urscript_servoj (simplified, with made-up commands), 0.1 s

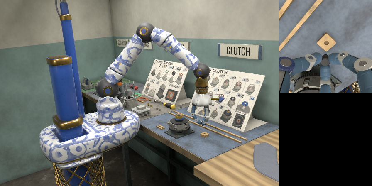R joints 25 33 -24 102 17 48 109, 402 -318 75, -1 -1 -100, -97 -25 1, 11, tips 0 -15 145, 12 7 145, -10 6 145. Torso joints 514. Base. Camera -453 -1221 580, 48 84 -27, 86 -51 -8
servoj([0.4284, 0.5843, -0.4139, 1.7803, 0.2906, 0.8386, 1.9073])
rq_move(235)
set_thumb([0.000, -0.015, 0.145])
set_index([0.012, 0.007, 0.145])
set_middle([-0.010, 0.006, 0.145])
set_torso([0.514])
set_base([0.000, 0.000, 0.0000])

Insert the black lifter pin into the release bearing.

servoj([0.3582, 0.4459, -0.4575, 1.8631, 0.2346, 0.8912, 1.9590])
rq_move(255)
set_thumb([0.000, -0.009, 0.143])
set_index([0.004, 0.003, 0.141])
set_middle([-0.004, 0.002, 0.141])
set_base([0.000, 0.000, 0.0001])
